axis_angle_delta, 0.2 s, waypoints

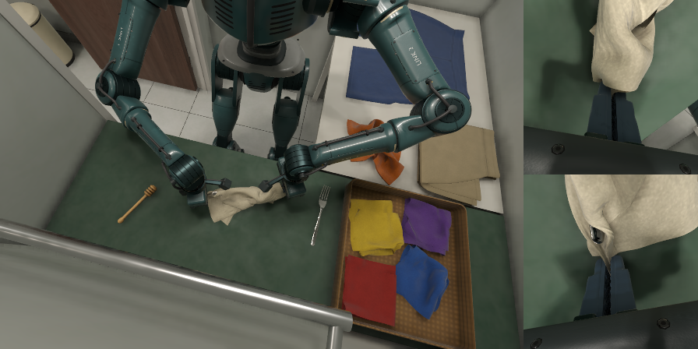R 461 -95 794, 1 0 -100, 94 34 1, 3. L 394 157 817, -1 0 -100, -91 -42 1, 2. Base. Camera 638 89 1530, -36 -2 -93, -17 99 5

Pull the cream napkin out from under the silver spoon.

right position: -0.1 -0.2 0.2; rotation: -0.09 0.55 -0.83 0.9; gripper: 0.4
left position: 0.0 0.0 0.0; gripper: 0.0
base: 0.0 0.0 0.0
